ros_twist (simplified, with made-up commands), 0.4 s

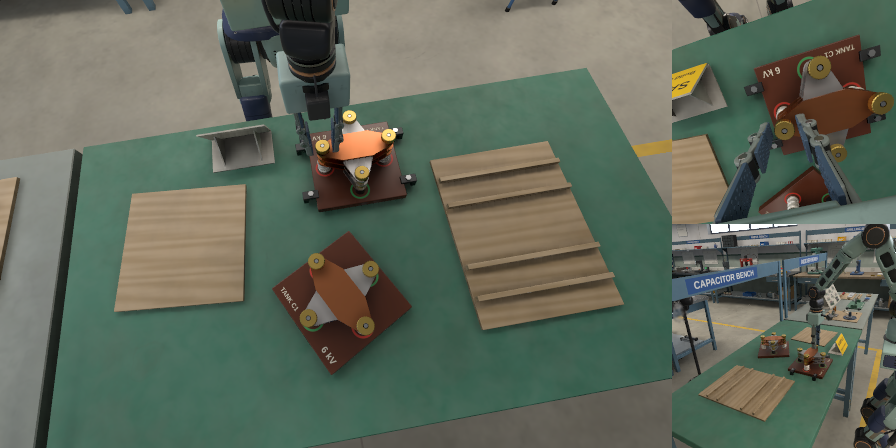R 430 50 109, 0 0 -100, 3 100 0, 37. Base. Camera 766 32 602, -33 3 -94, 17 98 -3

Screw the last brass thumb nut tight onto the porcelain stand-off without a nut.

twist: {linear: {x: 0.001, y: 0.001, z: 0.119}, angular: {x: -0.01, y: 0.01, z: 1.29}}
gripper: {position: 0.070}
cmd_vel: {linear: {x: 0.000, y: 0.000}, angular: {z: 0.000}}
